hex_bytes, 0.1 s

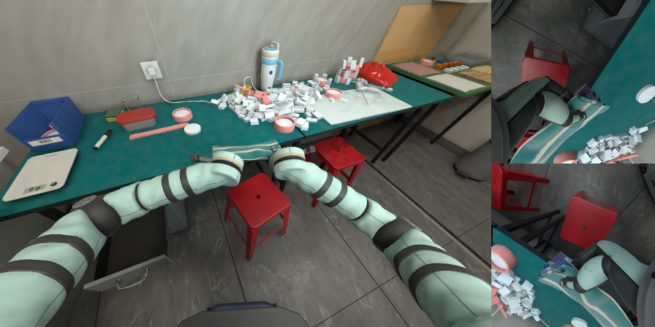R 102 420 424, -12 14 98, 1 99 -14, 5, tips 12 23 105, 18 40 105, 3 41 106. L -76 420 404, -12 14 98, -1 -99 13, 5, tips 15 -27 105, 19 -44 105, 8 -44 106. Base. Head -3 34. Camera 1265, 1 75 66, 100 -1 0

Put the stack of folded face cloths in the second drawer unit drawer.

800800800800800800FFF800800800800800800800800800800800800800800800FFF8008008008008008008008008008007FC823800800
